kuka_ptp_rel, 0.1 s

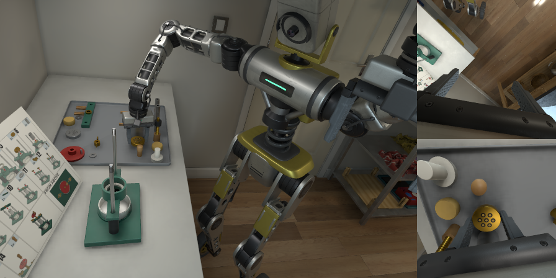R joints 72 84 -109 111 -106 57 -38, 306 -409 36, 0 0 -100, 93 -36 0, 55. L joints -22 140 40 72 133 -108 16, 416 342 535, 0 0 -100, 0 100 0, 110. Torso joints 453. Base. Camera 813 385 739, -62 -53 -57, -72 67 17

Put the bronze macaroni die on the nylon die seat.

R: PTP_REL {A1 1.57, A2 0.99, A3 2.08, A4 2.22, A5 1.12, A6 3.61, A7 -0.60}
R: GRIP(50.4)
L: PTP_REL {A1 -0.06, A2 0.04, A3 0.01, A4 -0.07, A5 0.01, A6 0.00, A7 -0.02}
